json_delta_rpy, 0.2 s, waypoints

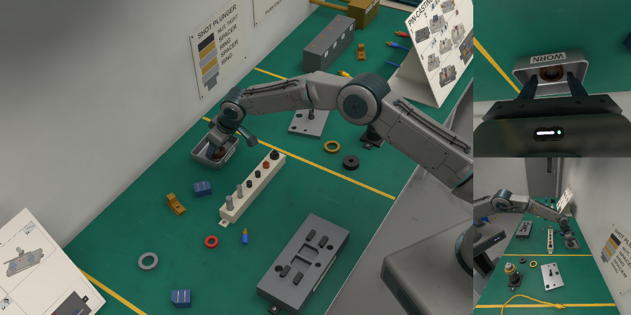R 720 413 30, 35 22 -91, -53 85 1, 60. Base. Camera -353 720 1117, 66 -23 -72, -40 -91 -8

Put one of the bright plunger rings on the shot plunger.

{"arm": {"position": {"x": -2.0, "y": 0.6, "z": 41.1}, "rotation": {"roll": 0.1, "pitch": 0.0, "yaw": 0.0}}}
